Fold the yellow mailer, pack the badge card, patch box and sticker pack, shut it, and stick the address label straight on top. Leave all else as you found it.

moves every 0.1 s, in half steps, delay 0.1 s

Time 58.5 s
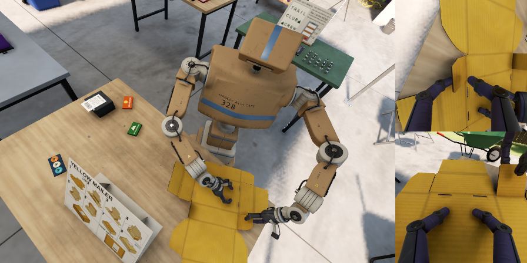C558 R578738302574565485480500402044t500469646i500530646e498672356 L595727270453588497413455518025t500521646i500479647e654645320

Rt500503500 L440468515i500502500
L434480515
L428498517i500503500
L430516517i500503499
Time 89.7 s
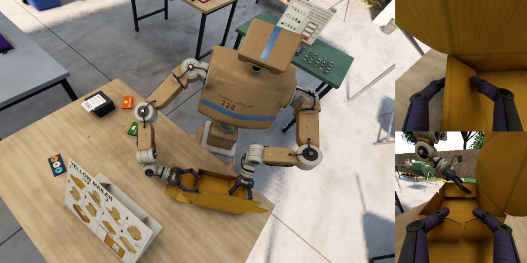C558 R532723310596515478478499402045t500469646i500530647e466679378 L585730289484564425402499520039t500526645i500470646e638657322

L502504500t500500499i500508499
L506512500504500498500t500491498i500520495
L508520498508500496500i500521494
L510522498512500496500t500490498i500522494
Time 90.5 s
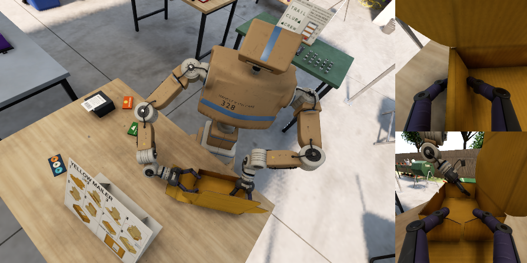C558 R532723310596516478478499402045t500469646i500530647e466679378 L586735288486572432402499519022t500518643i500479644e641657322

L508514500512500496500t500490497i500523491
Ri500505500 Lt500487496i500523492
L510512500506500498500t500486495i500524491
L512510500
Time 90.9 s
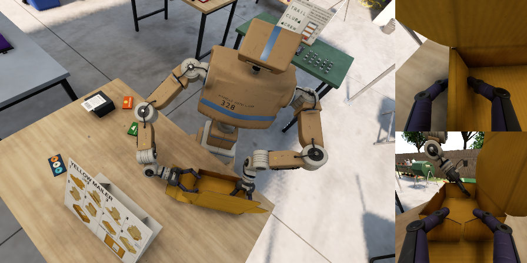C558 R532723310596515479478499402045t500469646i500531647e466679378 L587735288487575436402499519021t500518644i500480644e642655321

L512510500t500485494i500526490
L512508500t500484493i500526489
Lt500483493i500526489
Ri500505501 L512506502t500482493i500527488
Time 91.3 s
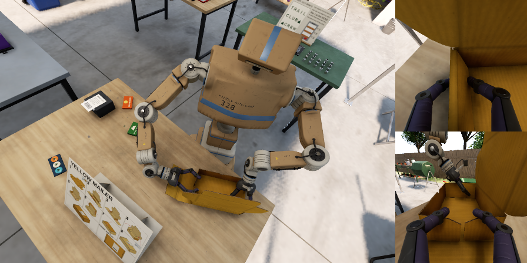C558 R532723310596515479478500402045t500469646i500531646e466679378 L587735288486576436402499520019t500518644i500482644e643655321

Lt500481492i500528487
L512506500t500480491i500528486
L512504500t500478490i500529485
hold
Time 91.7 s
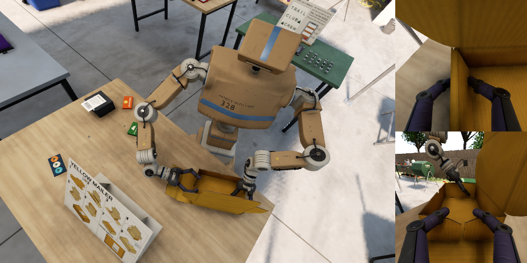C558 R532723310596515478478500402045t500469646i500531647e466679378 L588735288486576437402498520019t500519644i500483644e644655321

Lt500477489i500530484
Lt500476489i500531484
Lt500476488i500532482
hold
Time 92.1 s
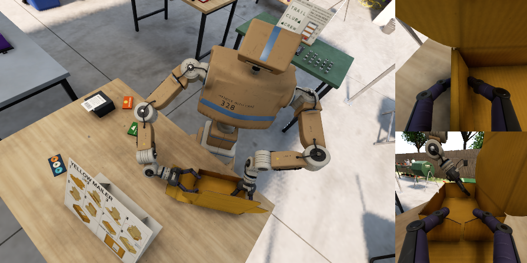C558 R532723310596515478478500402045t500469646i500531647e466679378 L588735288486576437402498520018t500518644i500484644e644655321

hold
hold
Lt500478490i500532482
hold
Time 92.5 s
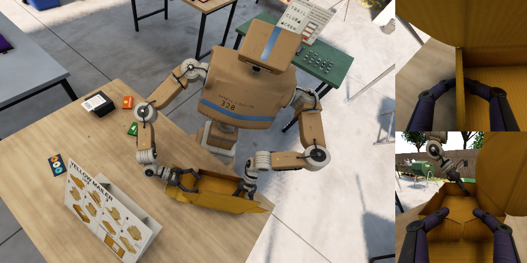C558 R532723310596516479478499402045t500469646i500531647e466679378 L589736287487576437402499519003t500509640i500489642e644655321

hold
L502498504t500483492i500531483
L502494504
Rt500498501 L502492504
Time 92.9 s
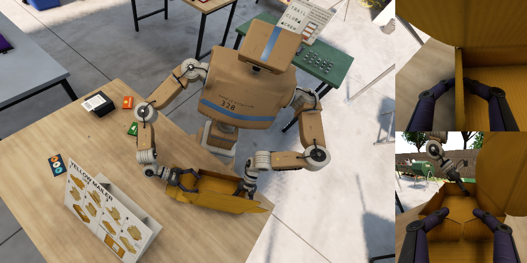C558 R532723310596515479478499402045t500469646i500531647e466679378 L589735287487576437402500519003t500509642i500489643e644655321

L502492502
L502494502i500532480
Rt500498500 L502494502
hold
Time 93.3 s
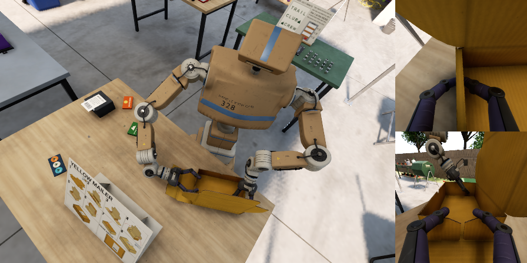C558 R532723310596515479479499402045t500469647i500531647e466679378 L589734288487576437402500519003t500509642i500489643e644654321

hold
Rt500498500i500504500
hold
L502498502500500500500t500484492i500529483
L502504502496500500500t500488494i500524487
L502510502494500502500t500491496i500520490
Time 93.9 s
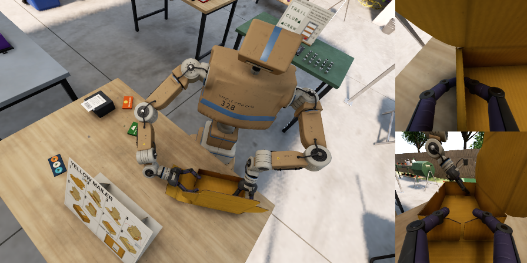C558 R532723310596515479479500402045t500469646i500530646e466679378 L589734288487576436402500520003t500509642i500489643e644654321

L502514502492500504500t500492496i500518491
L500516502492500504500t500494497i500516492
L500522500492500502500t500495498i500515494
Rt500498500i500504501 L500524500492500502500t500496498i500514494
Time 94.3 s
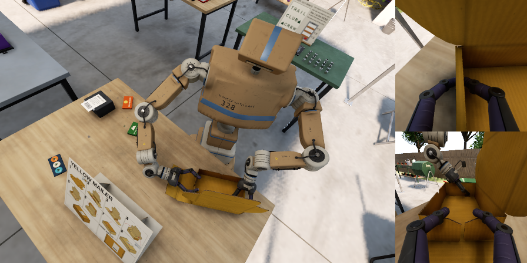C558 R532723310597516479479500402045t500469646i500531646e466679378 L589736287485571432402499520004t500509642i500489643e644657321

L502518502i500513495
hold
Lt500496499i500512496
hold
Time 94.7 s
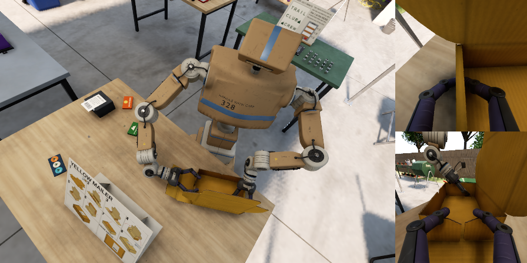C558 R532723310596516479479500402045t500470646i500531647e466679378 L589737287485571431402498519004t500509642i500488643e645657321

hold
R514512500502500500500 Li500512496
R524510494502498500500t500497501 L502512500
R532508490 L502510500
R528500490500496504500 L502508500t500497498
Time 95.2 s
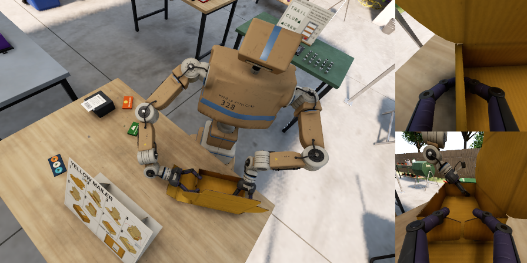C558 R534723309597516479479500402046t500468646i500530647e467679377 L589737287485572432402498520005t500509643i500488644e645657321

R500462498498492528500t500501500
R472426508491486552500i500503500e448386495
R458422512473476562500t500502500i500499500
R460442514457462560500t500502499i500497499 Lt500494498i500513495
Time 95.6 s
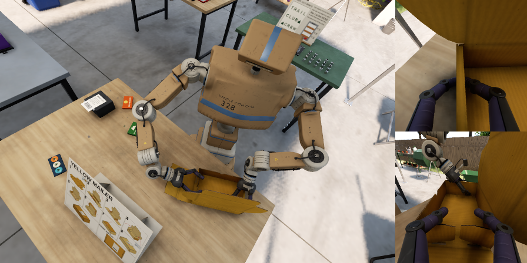C558 R534716308593533484485495401051t500466647i500534647e463668375 L589737287485571432402498520005t500510643i500489644e645657321

R464458512451454557500
R464458510447450559500
R466460512449452557500t500501500i500499500
R464462512449450555500
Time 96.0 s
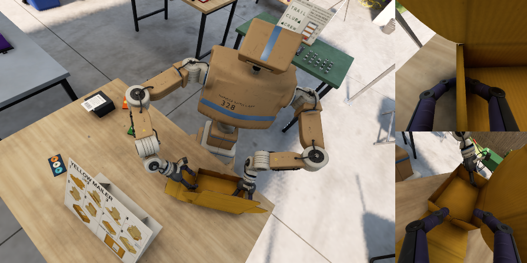C558 R525707310576564492521463410046t500468646i500531646e462645372 L589737287485571431402498520004t500510643i500489644e644657321

R458470514449444547500 Lt500494498
R454482514452436535500
R450492513454428528500
R452498513458428524500
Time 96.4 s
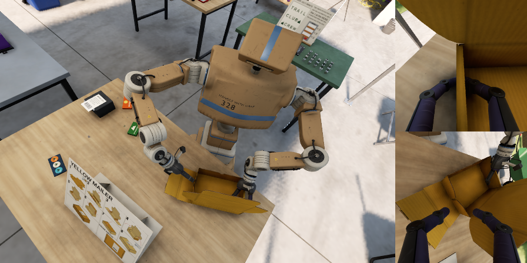C558 R516702312556582490565449444045t500469646i500531647e462630373 L589737287485571431402498520004t500510643i500489644e644657321

R460502510456428520500e504468508
R468506506454426518500e504476506
R476508504456426516500e498496504
R478508502456426516500e496502504
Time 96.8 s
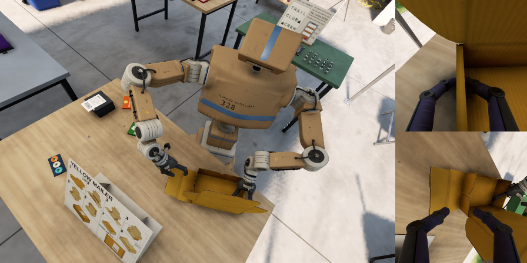C558 R507703313549587489587451502045t500469646i500531647e462624376 L589737287485571431402498520004t500510643i500489644e645657321

R478508502454426514500e490508508
R476510502452424513500e488512510
R478510504454426514500e490512508
R478510502456428514500e488516508
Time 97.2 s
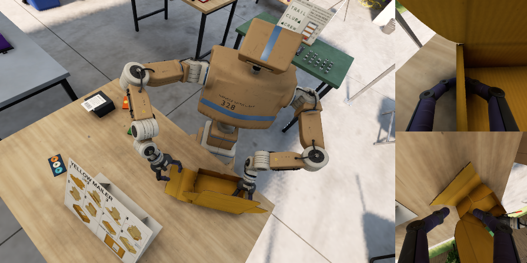C558 R501705313547587486574470561045t500469646i500531647e460626378 L589737287485571431402498520004t500510643i500489644e645657321

R478510502454426514500e490512508
R478512502454426514500e490514508
R478512504456428518500e490516508
R478516504456428522500e490516508
